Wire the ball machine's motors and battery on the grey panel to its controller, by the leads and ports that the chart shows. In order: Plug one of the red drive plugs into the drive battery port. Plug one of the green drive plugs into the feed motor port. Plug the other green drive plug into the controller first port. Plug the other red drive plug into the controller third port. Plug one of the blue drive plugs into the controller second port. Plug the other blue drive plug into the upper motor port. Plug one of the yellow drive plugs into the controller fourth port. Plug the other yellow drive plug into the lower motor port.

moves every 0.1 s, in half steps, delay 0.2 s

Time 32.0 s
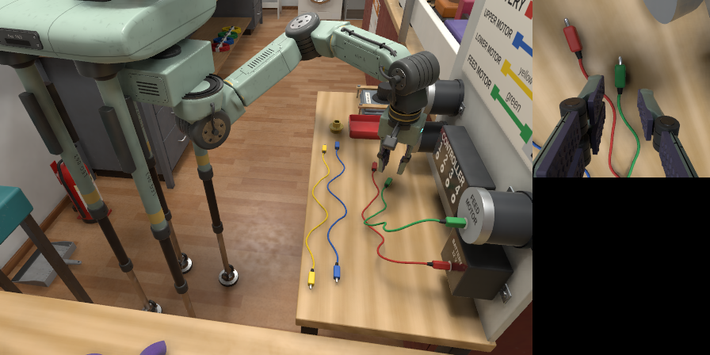C541 R573632408508599511582500443030e525578481

R500508500500500500489
R500516500
R498522499499500502500
R498524499
R498528499496498502500
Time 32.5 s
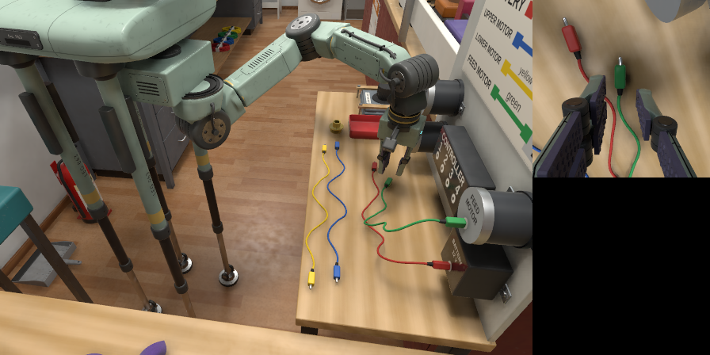C541 R573634408508599511582500443021e526579481

R500530500e501510506
R499530502
R500528500
R500522500
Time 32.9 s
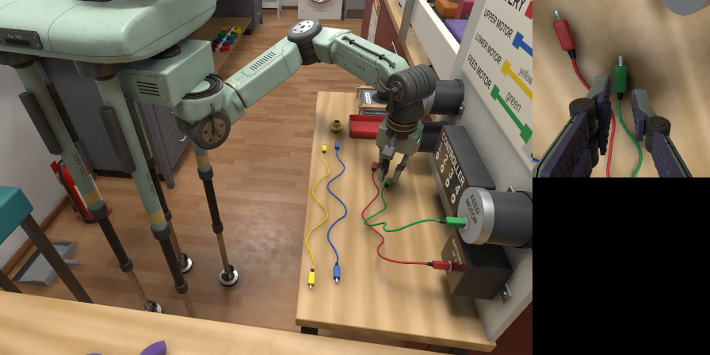C541 R573640408506599509583500444019e526582482

R500512500
R500506500
R500502500
hold
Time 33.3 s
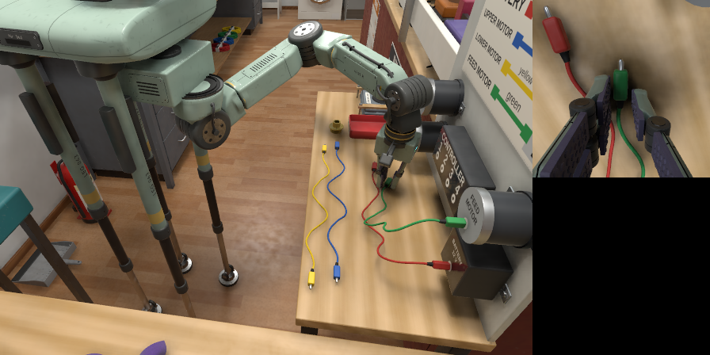C541 R573644408506599509583500444019e527584482

R500498500500500500481
hold
R500500500
hold
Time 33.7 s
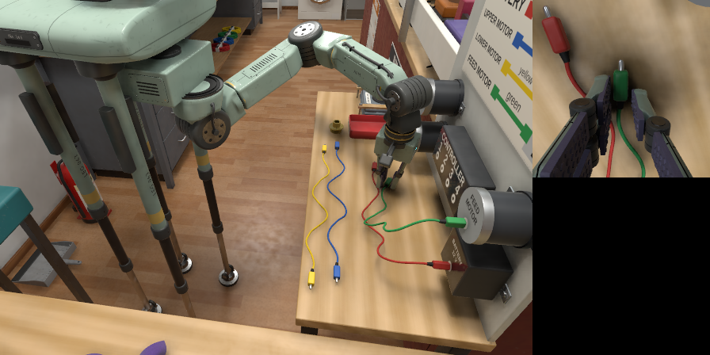C541 R573644408506599509583500444015e527584482

hold
hold
hold
hold
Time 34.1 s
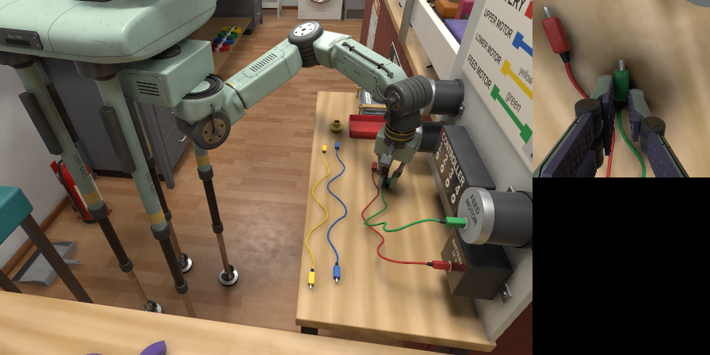C541 R573644408506599509583500444012e527584482

R500496500500502500500
R500490500500504500500
R498478499500512500500
R500470497500524500500
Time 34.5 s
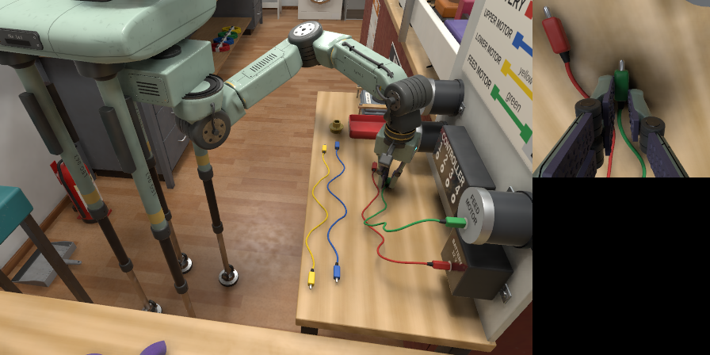C541 R573642408507599509581500441012e527583482

R499462494500532500500
R498458493500536500500e495486496
R498456493500536500500
R497456490503538500500
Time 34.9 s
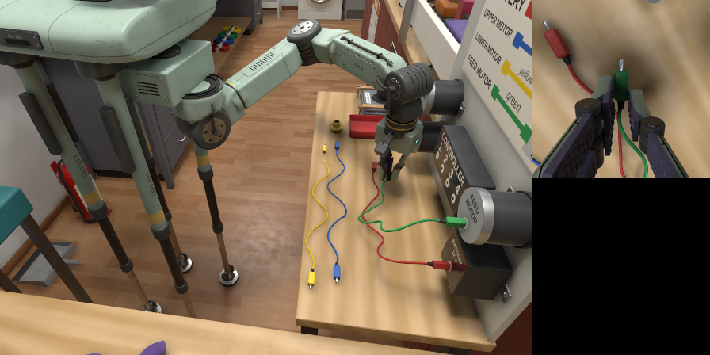C541 R572635407509599507567500426012e526582483

R498456489502538501500
R498456486500538500500
R500456487500538500500
R500456487500538500500e500488490
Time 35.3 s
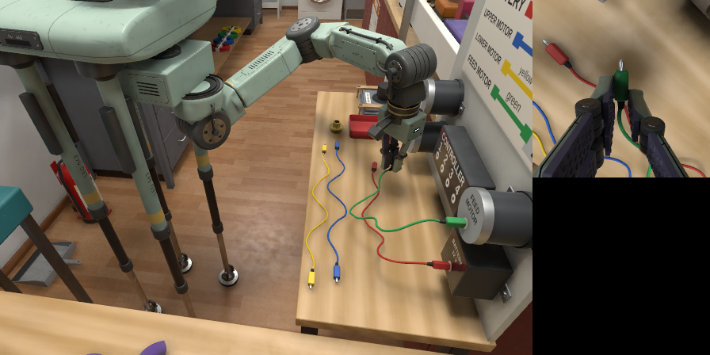C541 R572626405510599505544500410012e526580481

R504458485500536500500
R509460484500536500500
R516464482500538500500
R522472484501538498500
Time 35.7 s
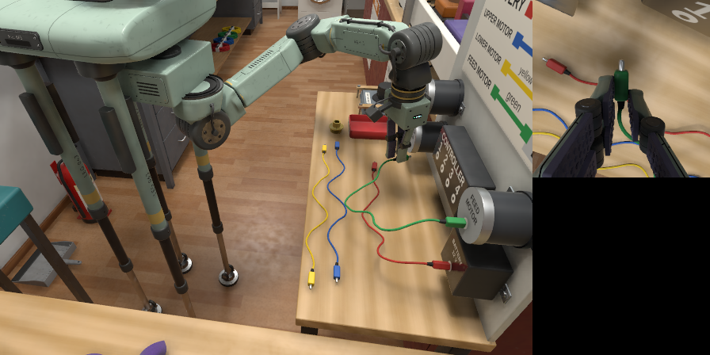C541 R573615401511599502514500401012e527578478

R527482488501538498500
R526492492498534499500e510506490
R519500494498524499500
R511502498500514500500
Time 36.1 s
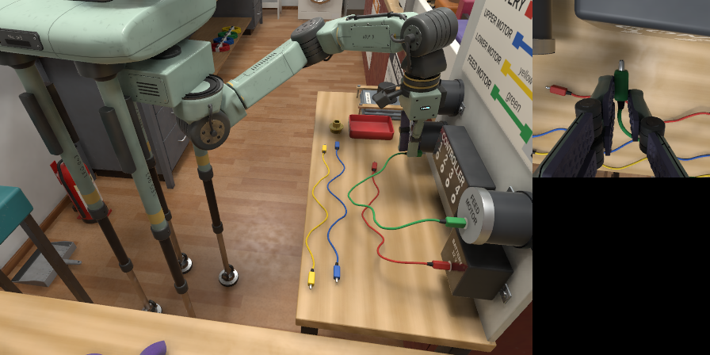C541 R578612399512599499490500401012e529580475

R506500499
hold
R500500500
hold
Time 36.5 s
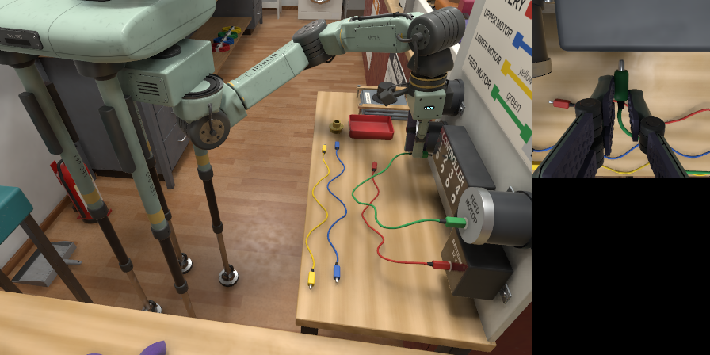C541 R579612398511599498484500401012e530580474

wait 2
R506500499
R512498497
R515500496
R515500496
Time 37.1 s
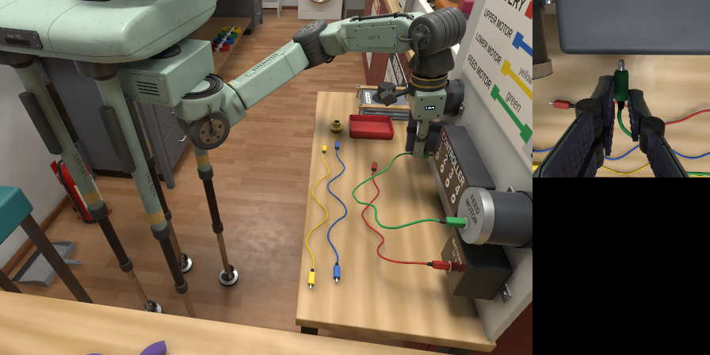C541 R581612398511599498484500401012e531580473

R516500499
R518500496
R518500496
R521500496
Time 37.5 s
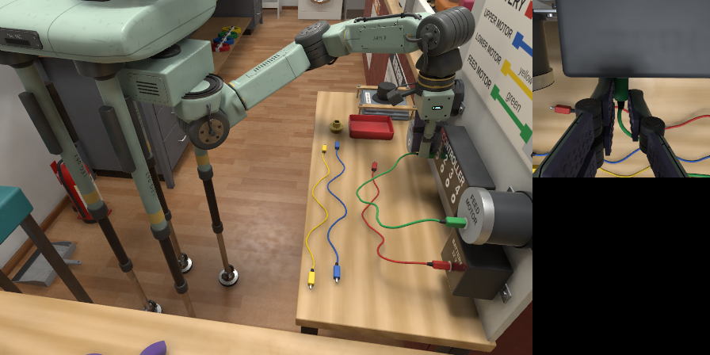C541 R583612398510599499484500401012e532581471

hold
hold
R504502498
R497502500
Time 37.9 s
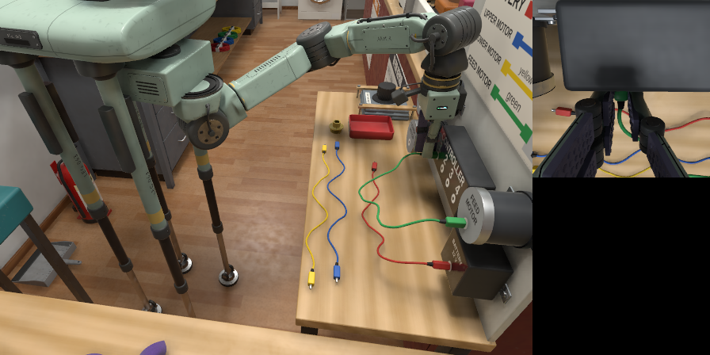C541 R584612398510600499484501401012e532581470

R496500499
hold
hold
R497500500500502500518
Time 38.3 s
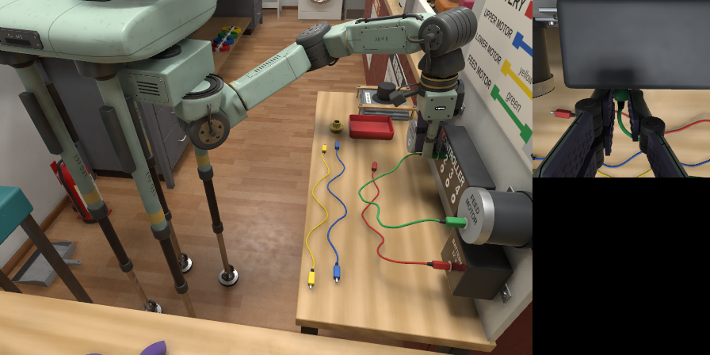C541 R584612398512599498484500401012e532581471

hold
hold
hold
hold
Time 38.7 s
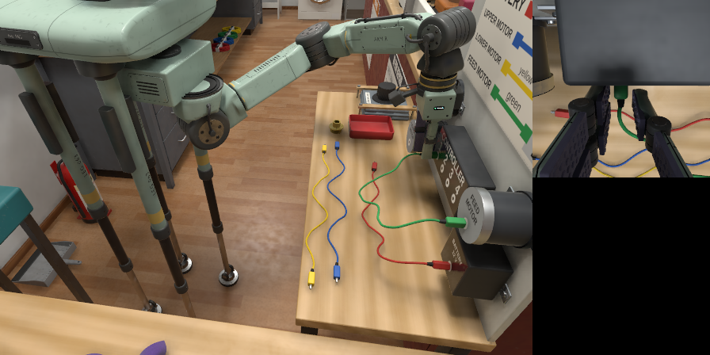C541 R584612398512599498483500401030e532581471

hold
R498498499
R497494500
R493486502500494500500
R485478506500486500500e486480505
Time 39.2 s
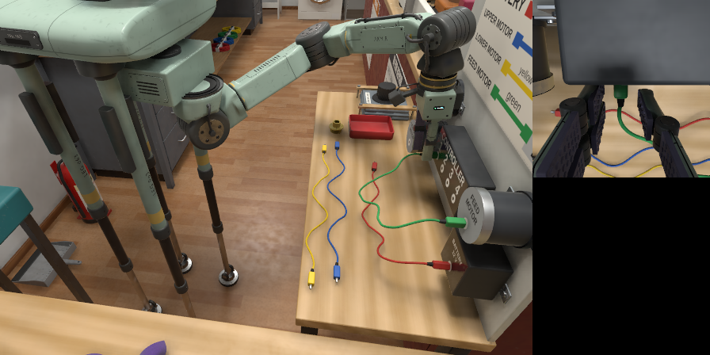C541 R583611398512599498484500401030e532581471

R479474512500478500500e482476511
R473474520500470500500e480476517
R469478524500466500500e477476520
R468484526500464500500
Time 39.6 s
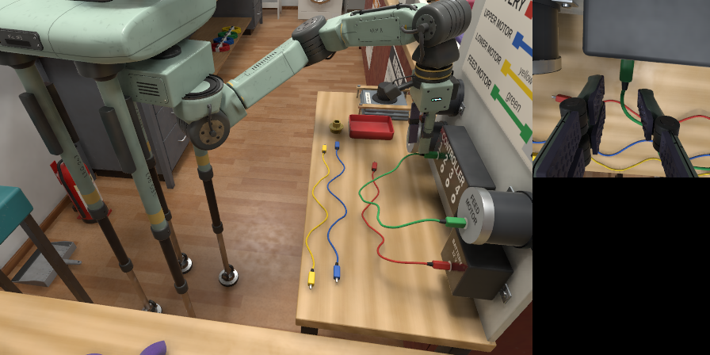C541 R579606400512599500499500400030e528576474

R468490529500464500500
R470496533500464500500
R474504535500464500500
R475512536500464500500
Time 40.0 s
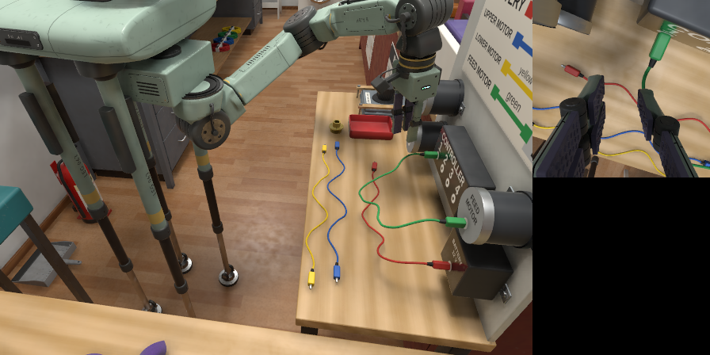C541 R573604407513599503525500403030e523573479

R481520536500466500500e474492528
R486526532502466501500
R489532532502464501500
R494536528500464500500
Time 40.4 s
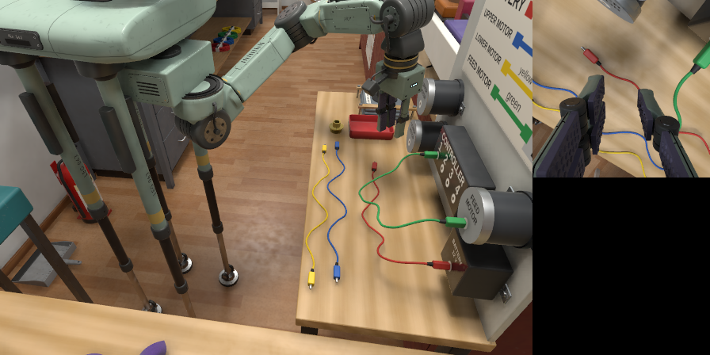C541 R568609415511599507553500415030e518571486

R498538526500464500500
R499540524500464500500
R500542520500464500500
R502544517500464500500e506526512
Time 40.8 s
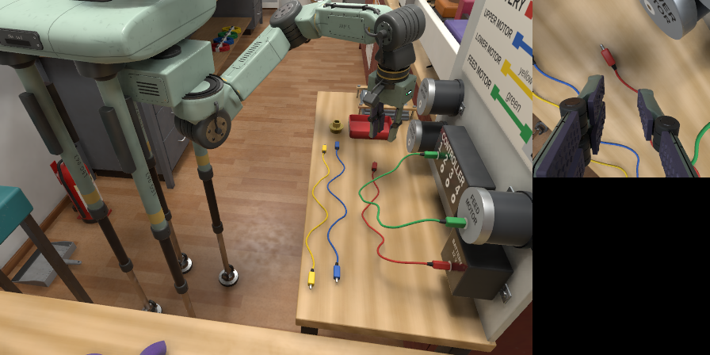C541 R567617420509599510574500432030e515573490

R505542514500466500500e513532510
R506542512500464500500
R504538511500464500500
R502532507500466500500
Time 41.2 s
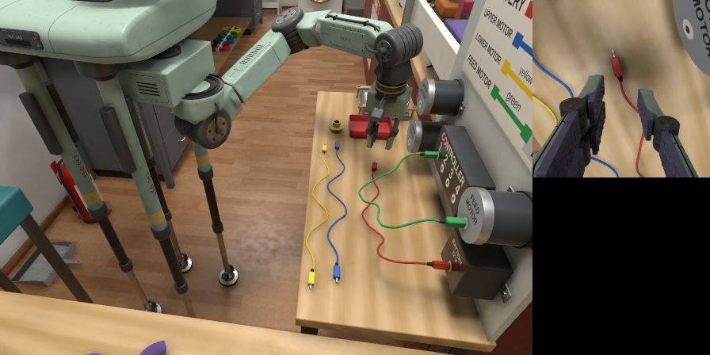C541 R568626423507599512587500451030e517578492

R500524503500474500500
R500516500500484500500
R500508500
R500502500500498500500
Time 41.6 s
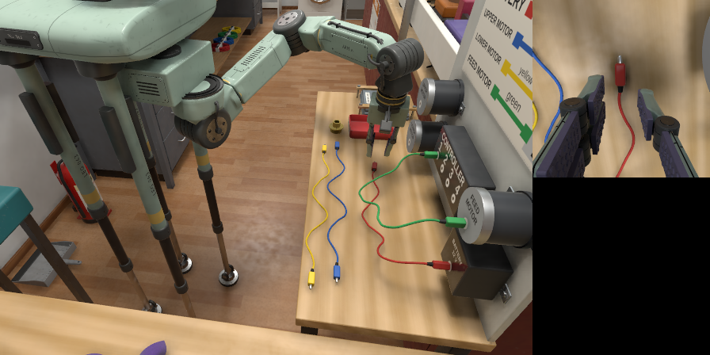C541 R569631424504599513595500469030e517579492

hold
hold
R500514500
R500532500500502500500
R500544500
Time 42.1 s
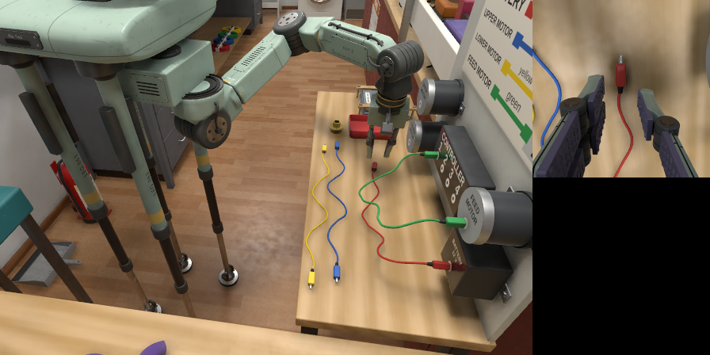C541 R569632424504599513596500470030e518579492

R500546500501502498500
R498542499e503512502
R500534500e502508501
R500524500
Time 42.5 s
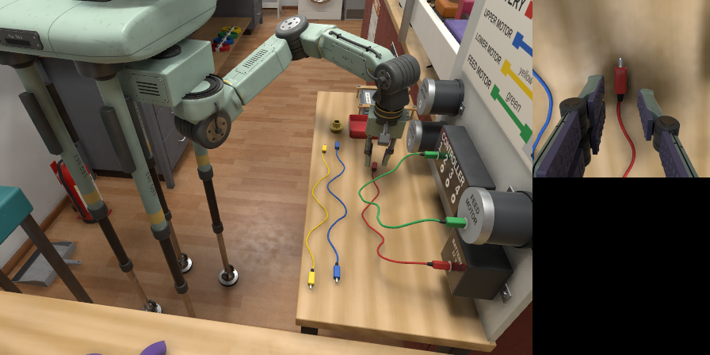C541 R569641424505599514595500469030e519583493

R500514500
R500506500
hold
R500504500500500500470
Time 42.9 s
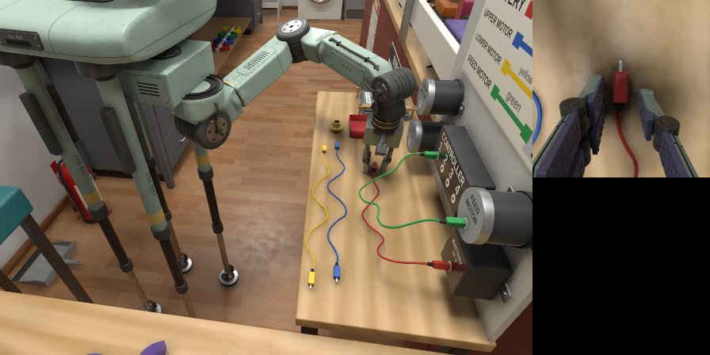C541 R568645424505599514595500469030e519585493

hold
hold
R503504500500500500500
hold
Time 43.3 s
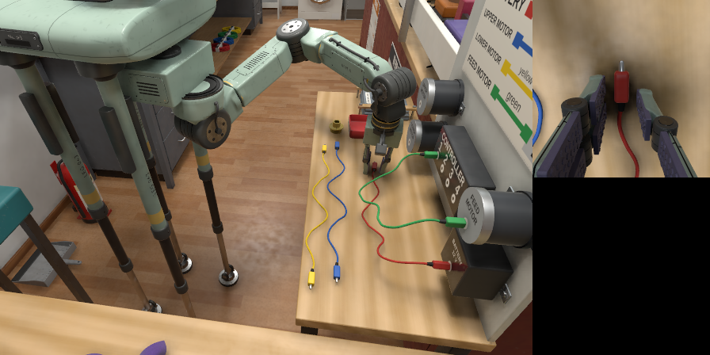C541 R568645424504599514595500469022e519585493

hold
hold
hold
hold
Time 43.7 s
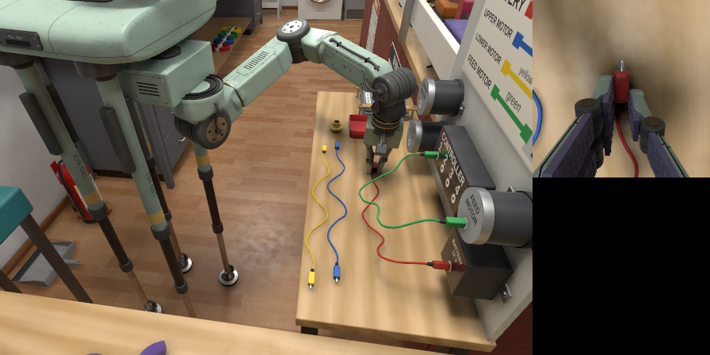C541 R568645424504599514595500469012e519585493

hold
R500492500
R497480498500502500500
R485464494500510500500
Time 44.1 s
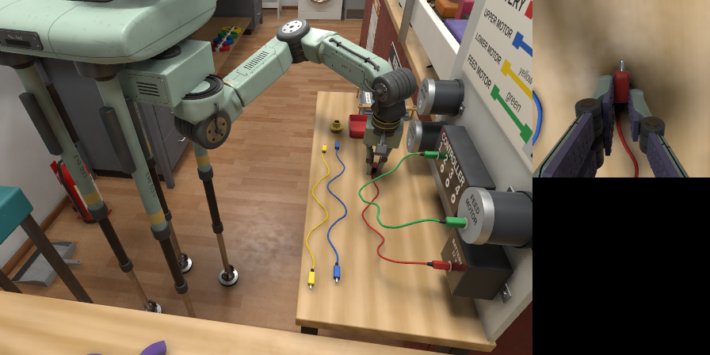C541 R568644424504599513595500469012e519585493

R470452487500520500500
R451450478500530500500
R438450469500538500500e486476502
R435456464502538501500e491476496
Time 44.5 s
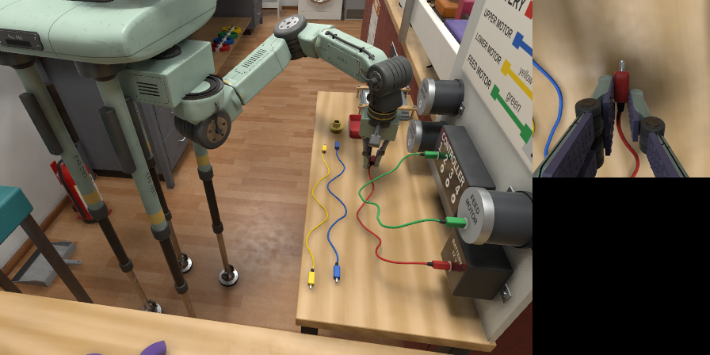C541 R560634420507599512588499453012e517581494

R434462458502538501500e500482490
R436466449500538503500e508486483
R442464444500538503500e515484474
R461462436499540502500e526486459
